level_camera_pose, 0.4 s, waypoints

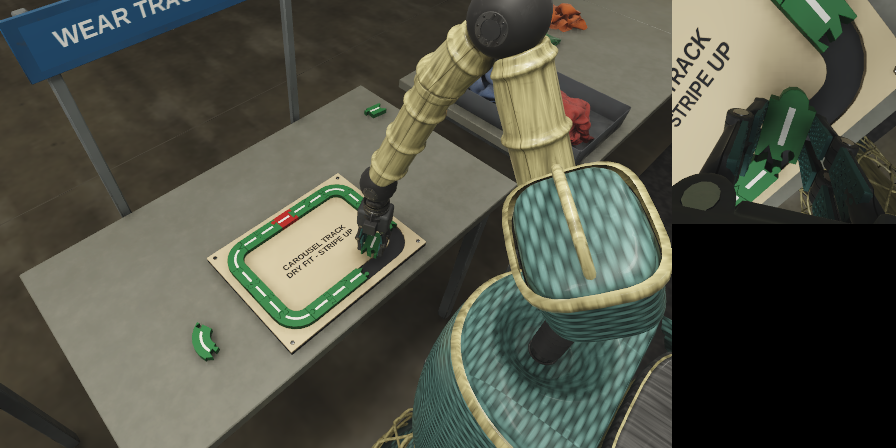R 100 1017 759, 0 100 1, 93 0 -37, 43. Base. Camera 1090, 0 78 63, 100 0 0
R525754440500600501593500463043 B500500500

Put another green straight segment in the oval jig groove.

R523756429500600500570500428034
